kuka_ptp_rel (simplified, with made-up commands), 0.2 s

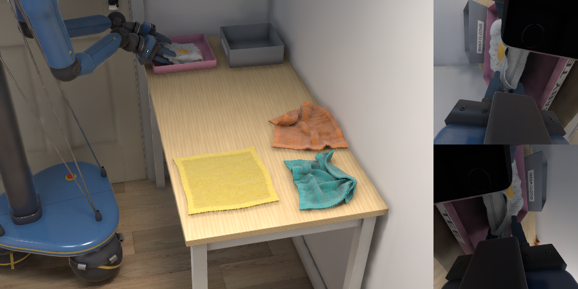R joints -45 5 85 -51 -55 -22, 543 52 43, 86 -3 -51, 51 -7 86, 26. L joints -2 -10 101 19 -34 -109, 559 161 43, 83 -20 -51, -51 7 -86, 26. Torso joints 667. Base. Camera 36 -1878 1093, 27 75 -60, 94 -34 0

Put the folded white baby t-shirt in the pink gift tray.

R: PTP_REL {A1 -0.10, A2 -0.16, A3 0.34, A4 0.05, A5 -0.19, A6 -0.09}
L: PTP_REL {A1 -0.03, A2 -0.19, A3 0.32, A4 -0.10, A5 -0.11, A6 0.12}
